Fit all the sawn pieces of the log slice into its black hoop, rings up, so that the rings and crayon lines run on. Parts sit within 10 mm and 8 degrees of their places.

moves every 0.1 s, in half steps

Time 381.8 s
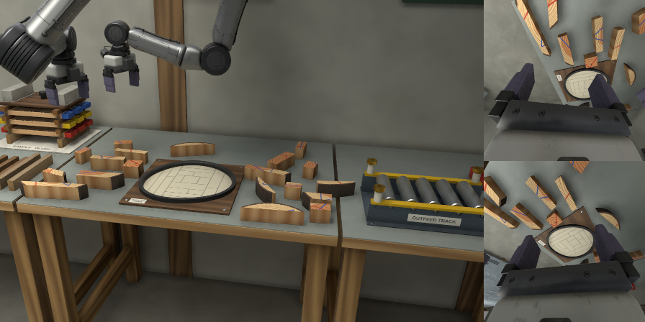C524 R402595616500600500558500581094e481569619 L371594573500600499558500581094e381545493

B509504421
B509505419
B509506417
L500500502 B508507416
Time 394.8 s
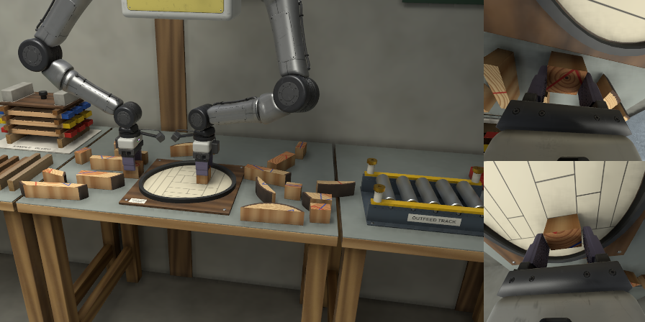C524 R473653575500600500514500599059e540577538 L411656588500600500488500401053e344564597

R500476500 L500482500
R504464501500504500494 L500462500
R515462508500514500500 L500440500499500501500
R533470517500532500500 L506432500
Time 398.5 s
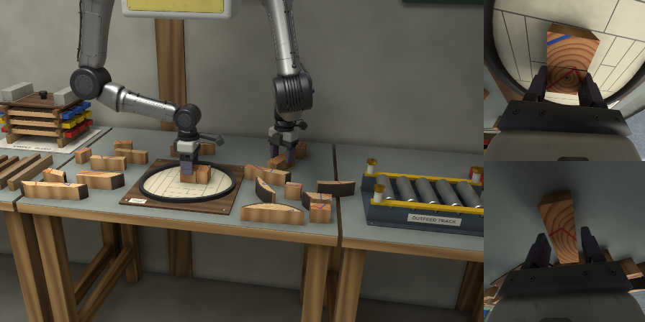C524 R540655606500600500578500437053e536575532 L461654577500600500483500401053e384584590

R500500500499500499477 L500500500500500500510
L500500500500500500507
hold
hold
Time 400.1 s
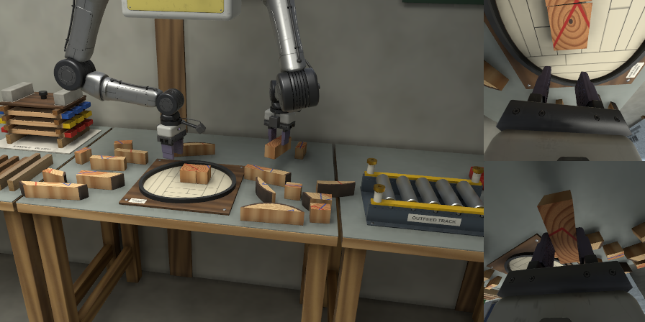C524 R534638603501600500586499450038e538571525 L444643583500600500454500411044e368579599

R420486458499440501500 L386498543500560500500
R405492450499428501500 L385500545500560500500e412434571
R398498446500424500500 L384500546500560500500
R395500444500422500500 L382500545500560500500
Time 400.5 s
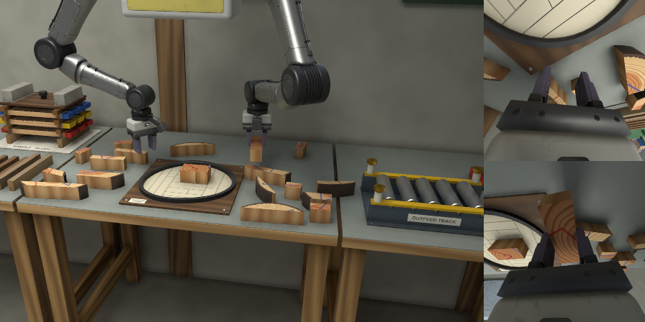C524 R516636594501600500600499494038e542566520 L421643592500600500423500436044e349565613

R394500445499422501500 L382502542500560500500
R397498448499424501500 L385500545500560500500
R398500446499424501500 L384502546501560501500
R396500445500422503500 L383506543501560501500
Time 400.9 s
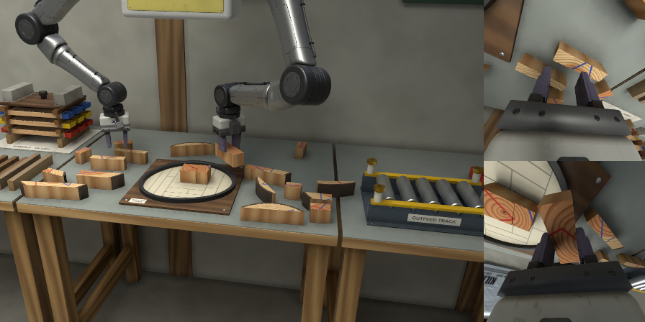C524 R491637580501600500582500558038e543567521 L392643603500600500402500483044e334547621

R396502445501422501500 L383510543500560500500
R395504446500424500500 L384512546500560500500
R401506449500428500500 L389516543500558500500e475444516
R414506455499436501500 L403518537500552500500
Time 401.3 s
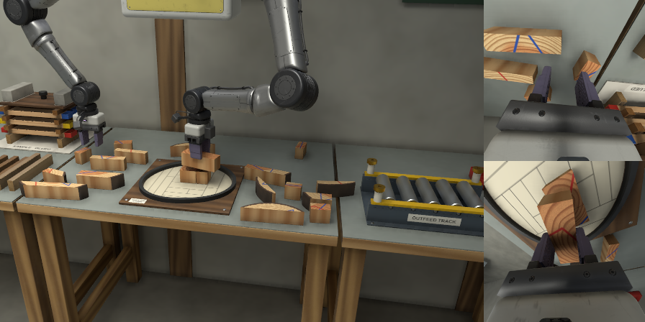C524 R471637570501600501543499590038e537571525 L370646611500600500402500522044e326532624

R434506465499448501500 L425516530500540500500
R458504478500468500500 L453512520500526500500
R478502486500484500500 L475506510501514501500
R493500493 L492502503
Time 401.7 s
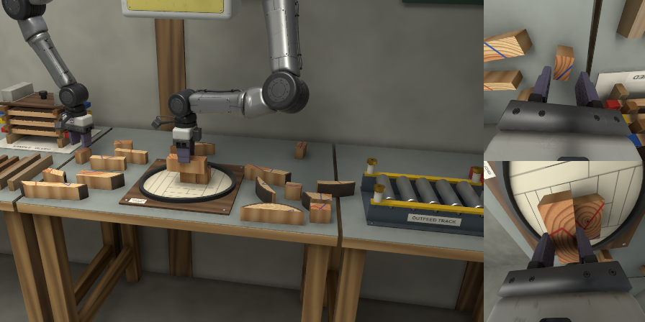C524 R460638564500600500516499599038e532574529 L358648616500600501410500543044e325528625

R500500500500498500500
hold
hold
hold
R500516500 L503508497
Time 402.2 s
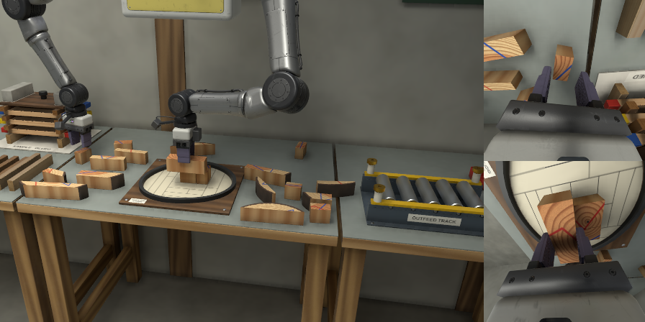C524 R460638564500600501516499599038e532574529 L358648616500600501410500543044e325528625

R500534500 L504516496
R501542501 L504518496
R501540501 L504516496
R500532503 L503516497
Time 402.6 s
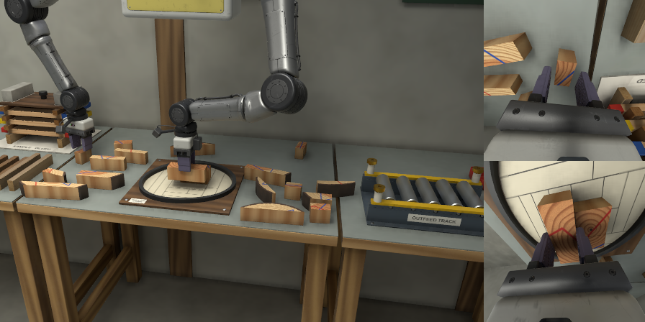C524 R460647564500600501516499599038e531575531 L359652615500600501410500543044e326531625

R499524504 L500518500
R500516503 L499514501
R500510500 L500508500
R500504500 L500504500
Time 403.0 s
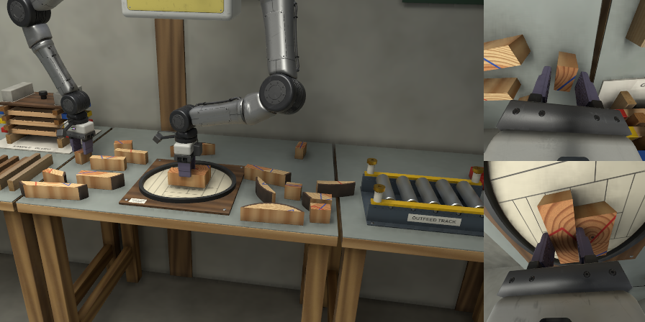C524 R460651565500600501516499599038e530576532 L359654615500600501410500543044e328534626

hold
hold
hold
R500500500499500499510 L500500500497500500477
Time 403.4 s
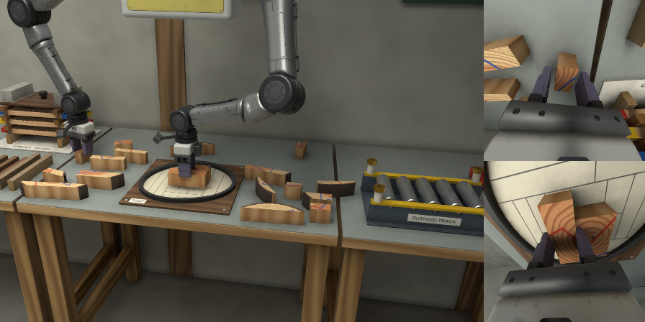C524 R460651565500600500516500599038e530576533 L359655615500600500410500543044e328534626

R500500500499500499507
L500500500500500500500
hold
hold
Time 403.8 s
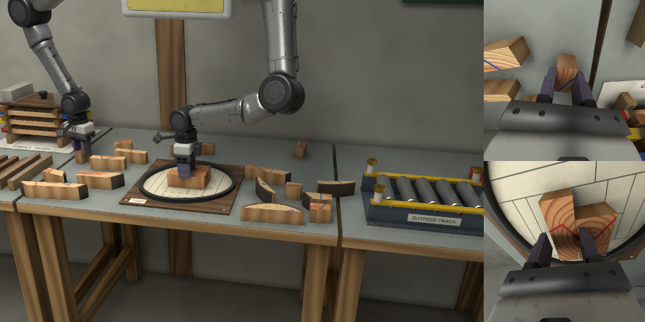C524 R460651565501600500516500599048e529576533 L359655615500600500410500543029e328534626

hold
R500498500 L500498503
R500486500 L500486500
R503472500499498501518 L500468500500500500490
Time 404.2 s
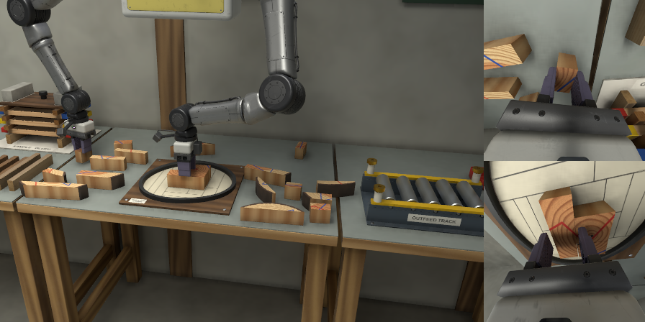C524 R460650565501600500516500599045e530576532 L359654615500600500410500543028e327533626

R517468496499492501500 L499446499
R535470494500484500500 L503430500e466446475
R565478491500468500500 L515438495e471458469
R593488489500454500500 L533456487500498500500
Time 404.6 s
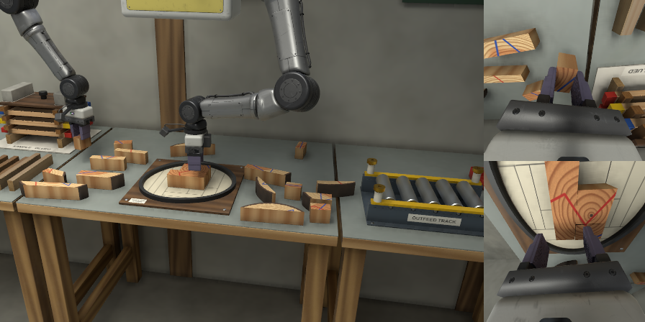C524 R468644564500600499502501600060e540574532 L360641614500600500410500543028e321523622

R618494488501444499500 L564474477500494500500
R628498483500440500500 L587486468500492500500
R629500481500438500500 L605494460500490500500
R629500484500436500500 L615496455500490500500
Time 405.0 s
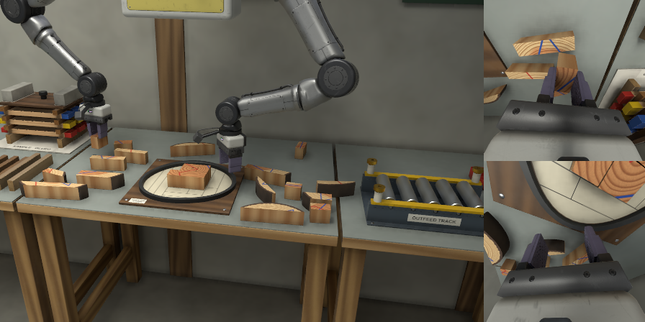C524 R495643560500600500459500591063e567566539 L378637608500600500407500538028e325530623

R628500483500436500500 L619498454500490500500
R629504481500436500500 L618500452500490500500
R629510481500438500500 L618500452499490499500
R627516484500438500500 L619500454499490499500e581592503
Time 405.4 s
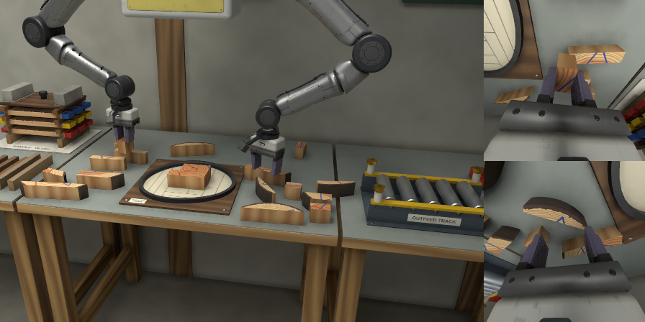C524 R527644556500600500417500556063e589551547 L407636596500600500404500530028e338549624

R612520485500446500500 L618500455500490500500e589590496
R594520488500454500500 L618502452500490500500e596586486
R562516491500468500500 L618504452500490500500
R534510495500482500500 L615506455500490500500
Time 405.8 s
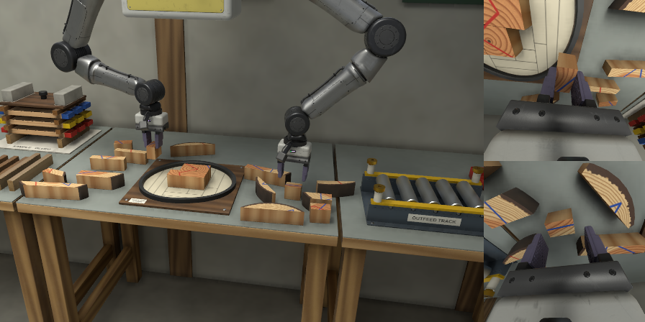C524 R544648554500600500404500529063e598541552 L433637586500600500402500522028e359568621

R514506499 L601506462500490500500
R503502500 L583506467500492500500
L557504478
L532502488500498500500
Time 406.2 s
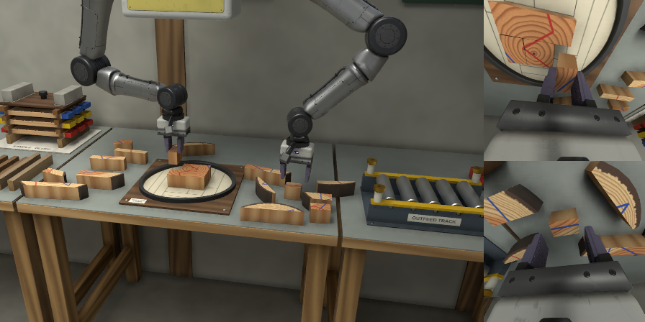C524 R546648554500600500404500527063e599540553 L449638580500600500402500517028e376578615

L512502495
hold
hold
hold
R500512500 L497516500501498499500
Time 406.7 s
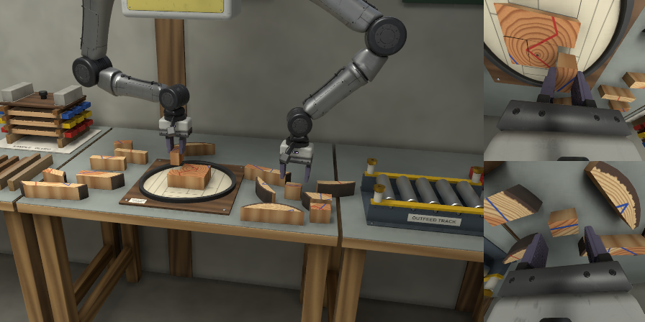C524 R545648554500600500404500528063e599540553 L450638580499600500401500517028e378579615

R500522500 L496534499
R497524500 L497542497
R497520500 L503540497
R500518500 L504534496
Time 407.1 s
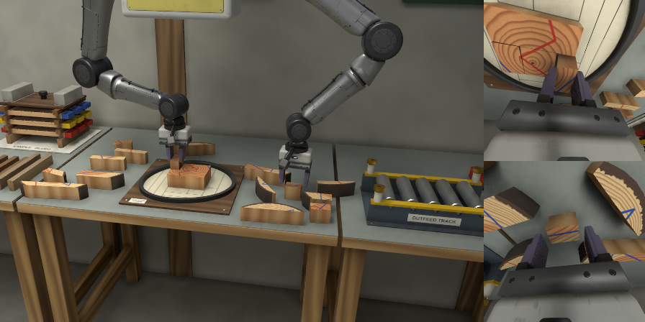C524 R545653554500600500404500528063e597543553 L450647579500600500401500516028e379580613

R500516500 L503526494
R499512501 L501516496
R500508500 L501510499
hold
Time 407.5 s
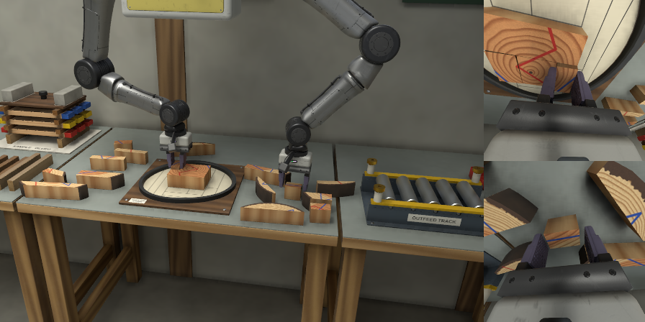C524 R545656554500600500404500528063e595545553 L450651578500600500401500516028e380580612

hold
hold
R500500500500500500477 L500500500500500500510
L500500500500500500507
hold
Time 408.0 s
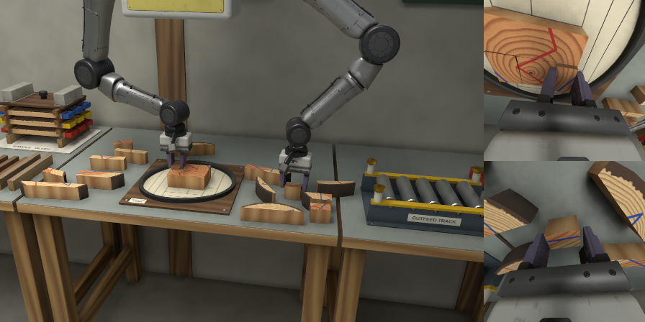C524 R545656554500600500404500528055e595545553 L450651578500600500401500516028e380580612

hold
hold
hold
R500492500 L500492500
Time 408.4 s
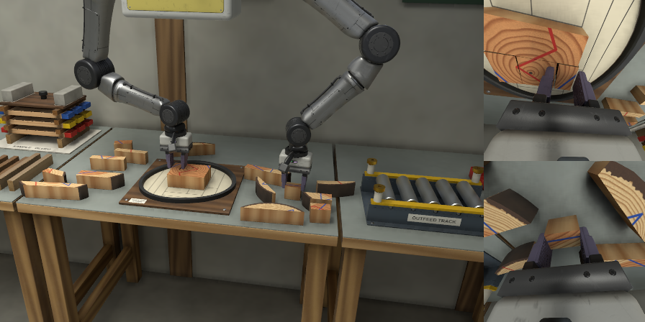C524 R545656554500600500404500528048e595545553 L450651578500600500401500516035e380580612

R500478500 L500478500
R500458500500500500490 L493470499500506500507
R501436501 L477470498500514500500
R494432500500506500500 L449474494500526500500
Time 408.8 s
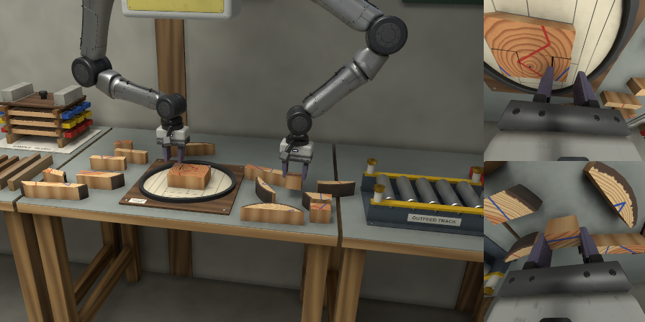C524 R545647554500600500404500528048e599539553 L448645578500600500402500521035e377579614

R483446501500518500500 L419482492500542500500
R463466499500538500500 L393492490499556501500
R442480499500562500500 L378496490499564501500
R426488498500580500500 L372498487500566500500e419448524
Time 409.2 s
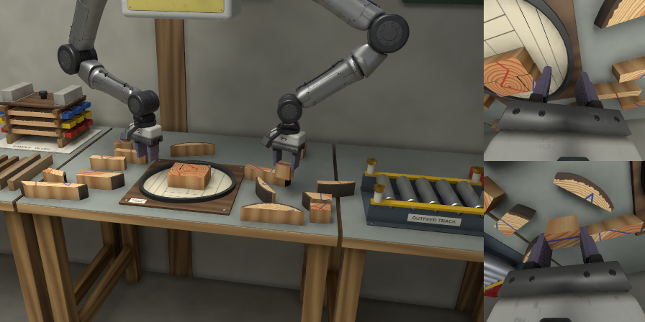C524 R536638554500600500420500560048e599538549 L423643576500600500422500562042e363571621

R416494498499590501500 L372500487500568500500e400442489
R412498496499596501500 L373500486500568500500e389434462
R411500498500600500500e438552450 L370500486500568500500e396428460
R409500499500600500500 L369502487500568500500e407422463
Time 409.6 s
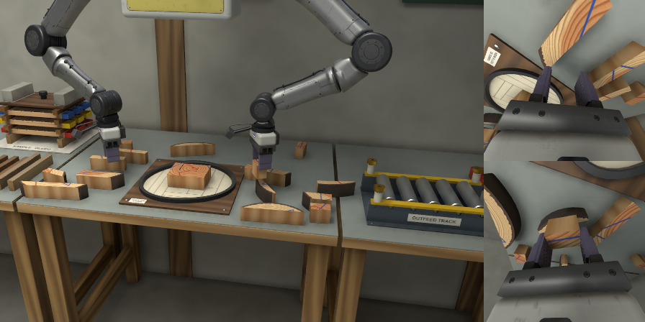C524 R519637553500600500472500596048e588549539 L398643573500600500457500590042e341557616

R411500501500598500500 L372504490500568500500e423422466
R413500498500598500500 L372508487500570500500e442432483
R413500498500600500500 L372514487500570500500
R412500499500600500500 L382518491500564500500
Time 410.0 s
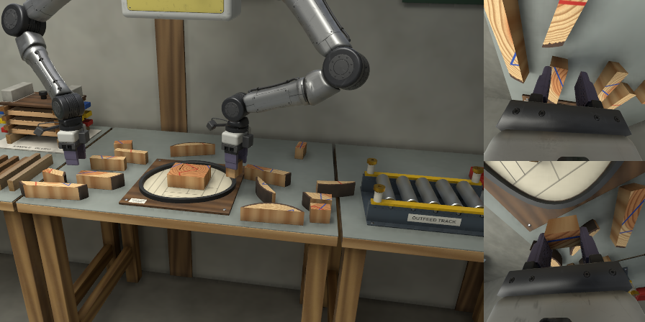C524 R497638553500600500554500584048e568557525 L367645570500600500515500599042e328542612

R411500498500598500500 L396520490500554500500e476466484
R412502499500598500500 L422518492500542500500e482478481
R413504498500600500500 L452510494500526500500
R419506500500592500500 L479506500500512500500
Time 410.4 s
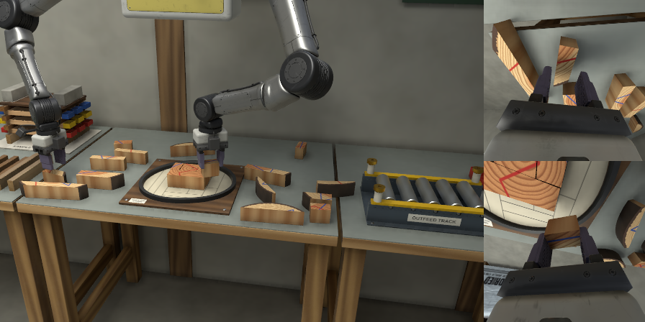C524 R480638553500600500594500533048e541558510 L353648569500600500540500592042e324537610

R429506498500580500500
R448506499500560500500e420486479
R467502500500538500500e451492491 L501500501500500500500
R485502502500520500500
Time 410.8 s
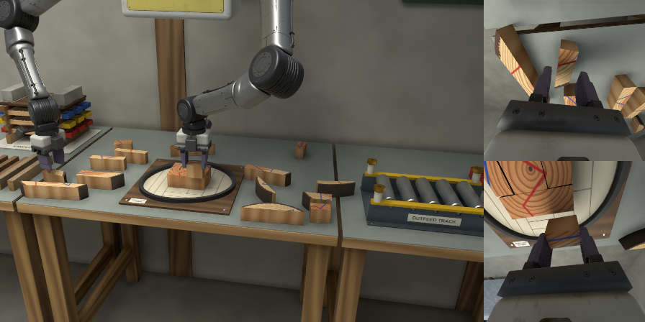C524 R468639553500600500599500487048e522556504 L351648569500600500542500591042e324537610

hold
R499498499
hold
R500500500
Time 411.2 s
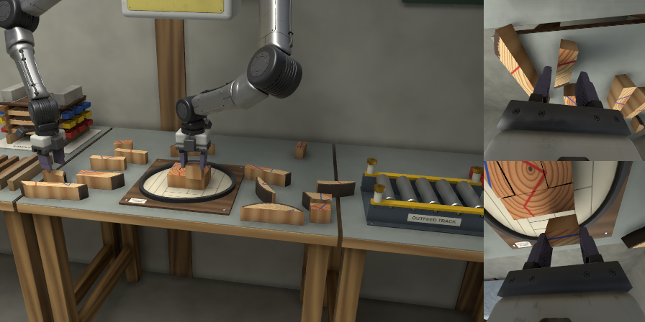C524 R467639552500600500599500484048e521555504 L352648569500600500542500591042e324537610

R500506500 L501506499
R500518497 L501516499
R500530497 L503524500
R500538500 L503524500
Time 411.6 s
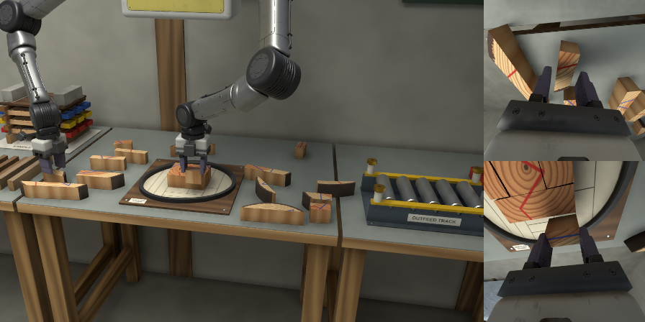C524 R467644552500600500599500484048e521557505 L352652569500600500542500591042e326539610

R500540503 L500520500
R500538503 L501516499
R500528503 L500512500
R500518503 L500510500
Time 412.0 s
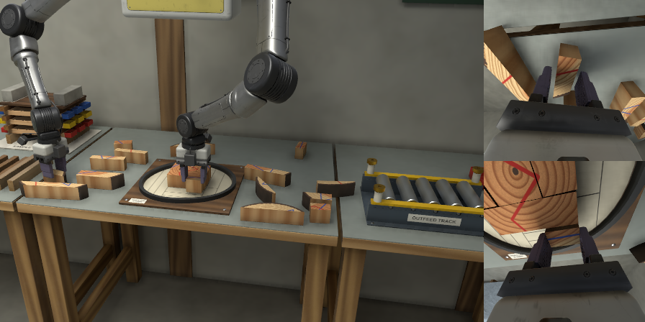C524 R467651553500600500599500484048e520560508 L352655569500600500542500591042e327542610

L500506500
R500502500
hold
L500500500
hold
R500500500500502500510 L500500500500500500477
R500500500500502500507
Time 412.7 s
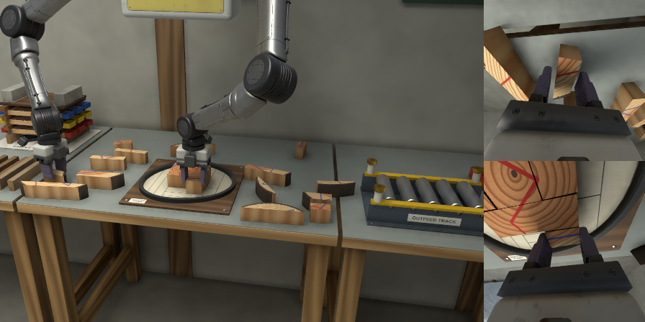C524 R467652553500600500599500484048e519560509 L352656569500600500542500591042e328543610

R500500500500500500500
hold
hold
hold
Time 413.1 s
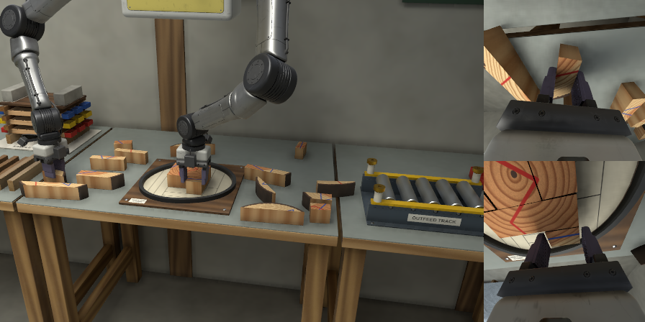C524 R467652553500600500599500483055e519560509 L352656569500600500542500591028e328543610

hold
hold
R500490500 L500492500
R500472500 L500478500
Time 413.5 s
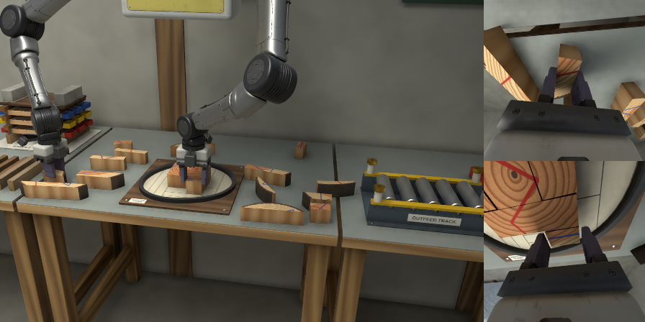C524 R467651553500600500599500483055e519560509 L352655569500600500542500591027e327543610

R504464504500500500490 L499458499
R516466515 L499436499
R537474533500502500500e533502502 L507432504503494500500
R560482553500504500500e546512514 L525446509501486499500
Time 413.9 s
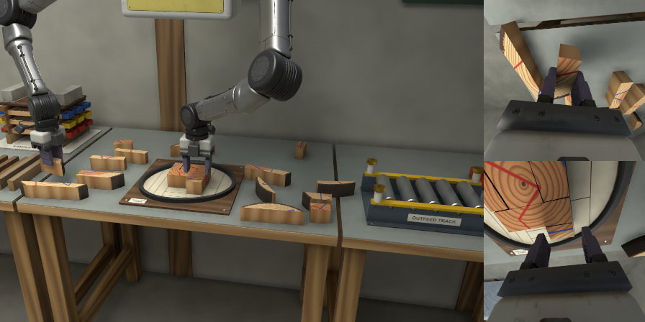C524 R471644556500600500599500483055e523558507 L352643569500600500540500592027e322533610

R580490572 L550466513500474500500
R591496581500504500500 L576480520500458500500
R595498585500504500500 L598490526500444500500
R597500587501504499500 L614494529500436500500
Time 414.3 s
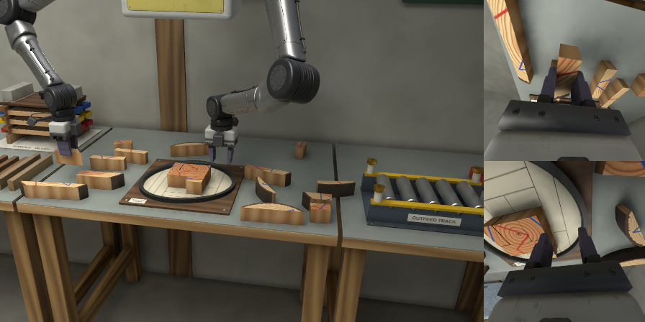C524 R490643573499600500598501480045e535563514 L368638573500600500511500599027e323534611

R597500587501504499500 L621498530500434500500
R595500585500504500500 L621500530500432500500
R594500587500506500500 L621500530500432500500
R594500587e557518559 L621500530501432499500
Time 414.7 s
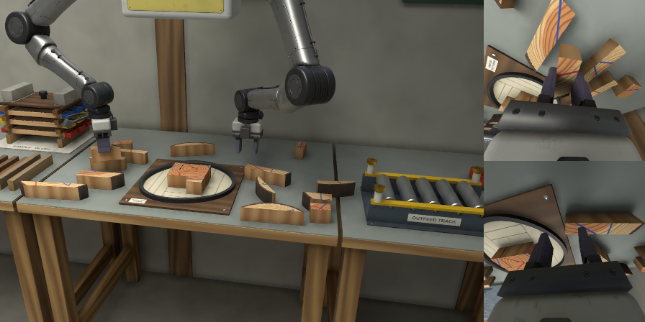C524 R508643590500600500597500477045e547568525 L391637579500600500466500594027e332549611

R595502585499504499500e557514562 L621500530501432499500
R598502585499506499500e552512562 L621500530500432500500
R595504585 L619502532500432500500
R595506585500504500500 L621506530500432500500
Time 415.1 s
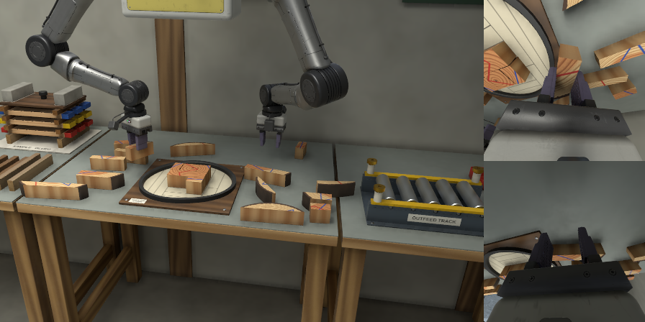C524 R532643611500600500596500473045e559571539 L421638586500600500420500560027e347564609

R594510587500506500500 L612506528500438500500
R595514585 L598506526500446500500
R587516580501504499500 L572506519501458499500
R578516569501504499500 L544504510501474499500
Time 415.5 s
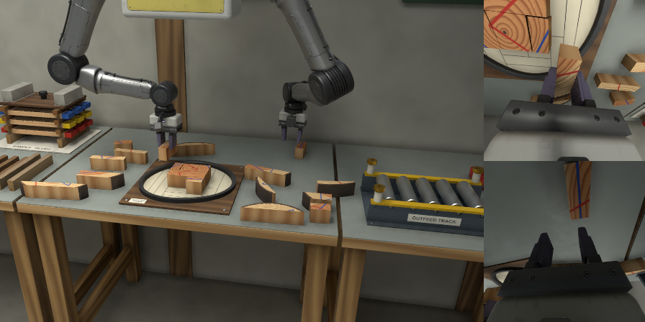C524 R553646630500600500595500470045e566572554 L442639592500600500403500522027e363576604

R555516552 L522502506500488500500
R533510532500502500500 L506500503500496500500
R516504515
L497500497500500500500
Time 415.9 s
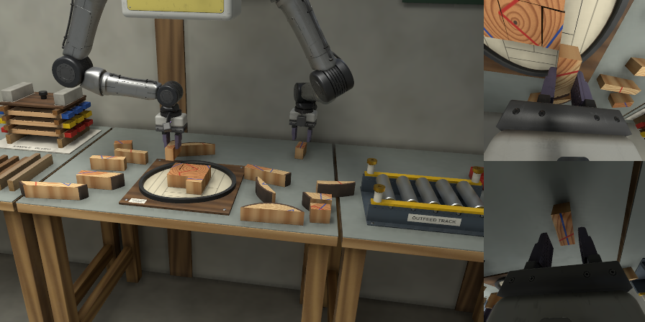C524 R561648638500600500595500468045e568573562 L445639592500600500401500517027e365577603

hold
R500500500
hold
R500504500 L500508503
R499512499 L500524503
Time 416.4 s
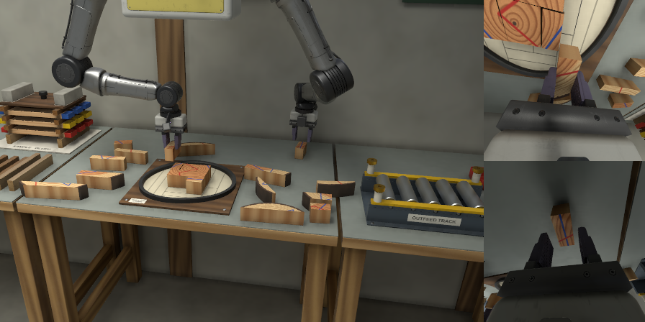C524 R562648638500600500595500468045e567573562 L445640592500600500401500517027e365577603

R499516499 L500534503
R499516499 L503534500
R500514500 L506530500
R501514499 L504524498
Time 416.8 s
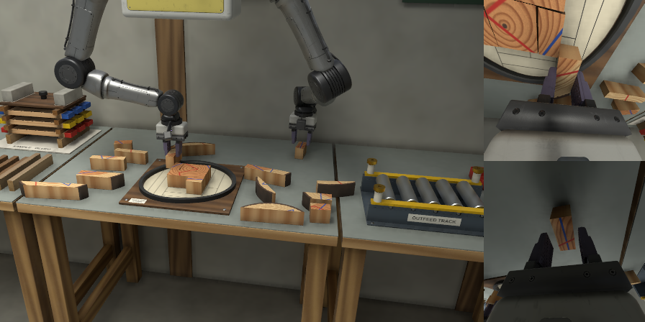C524 R561652638500600500595500468045e566574563 L445647593500600500401500517027e368578603

R501512499 L503520500
R500510500 L500524500
R500508500 L500524500
R500506500 L500516500
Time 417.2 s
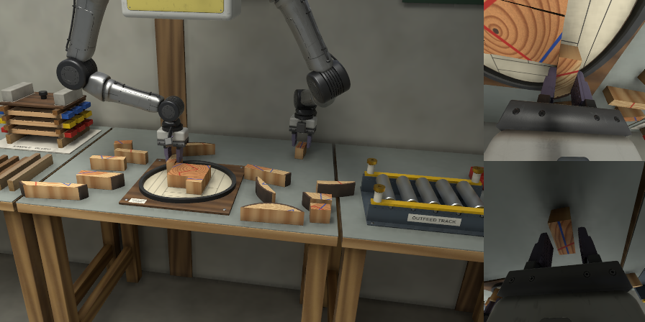C524 R562654637500600500595500468045e565574563 L446652593500600500401500517028e369579602

R499504501 L499508501
hold
hold
hold
R500500500
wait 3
R500500500500500500477 L500500503500500500510
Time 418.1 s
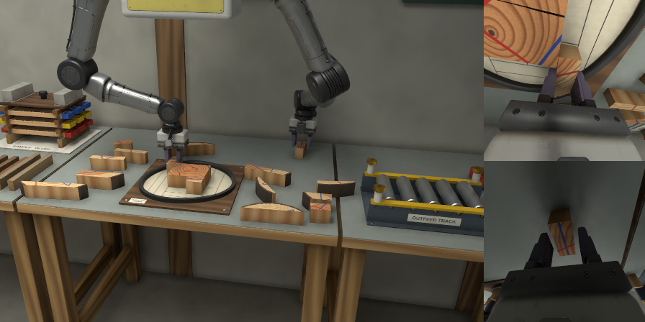C524 R561655637500600500595500468045e565574563 L446654593500600500401500517027e369579602

L500500503500500500507
hold
hold
hold
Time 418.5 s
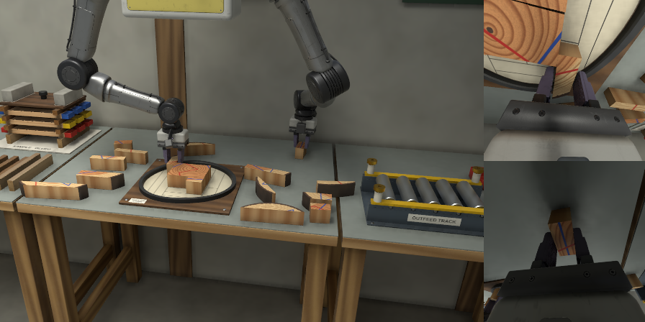C524 R561655638500600500595500468030e565574563 L445654593500600500401500517034e369579603

hold
R500492500 L499488499
R500478500 L499466499
R500458500 L493456505500492500503
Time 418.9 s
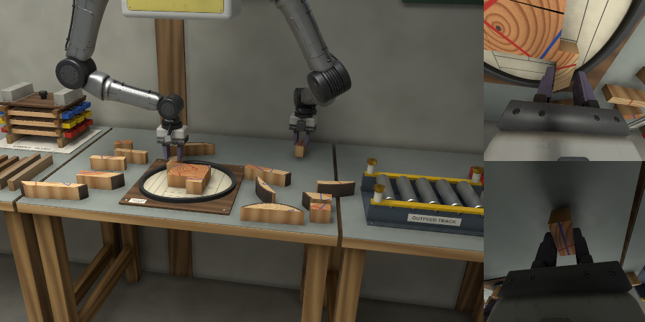C524 R561653638500600500595500468030e566574563 L445650593500600500401500517034e368578603

R500434500 L482460511501480501500
R494432495500498500500 L463470520500462500500
R481448485500492500500 L439482532500440500500
R459466471500482500500 L417490544499420501500
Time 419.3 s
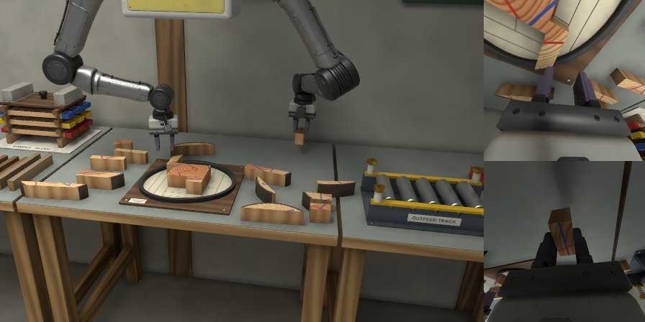C524 R559639635500600500596500473030e570571558 L435643599500600500402500480037e359574600

R437480454500472500500 L407496551500408500500
R419490441499464501500 L402500552500402500500
R406494432499458501500 L402506552500400500500
R401496428500456500500 L409514550500408500500
